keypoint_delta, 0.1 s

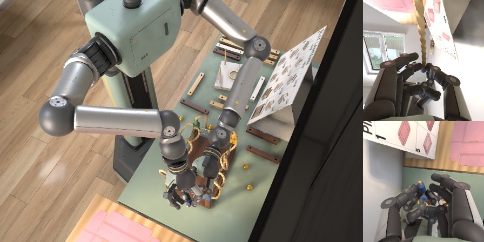R -52 1182 430, 13 92 -37, -93 25 28, 24, tips 0 -22 145, 23 24 147, 0 20 147, -23 -21 97. L -36 1208 450, -42 8 -90, 91 0 -42, 4, tips 0 12 146, 23 -19 147, 0 -10 146, -23 22 97. Base. Camera 1442, -5 85 52, 100 6 0

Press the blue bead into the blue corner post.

R500500500t500500500i500500499m500501500r500500501 L500500500496500502504500498t500498499i500500500m500505498r500500501 B500500500
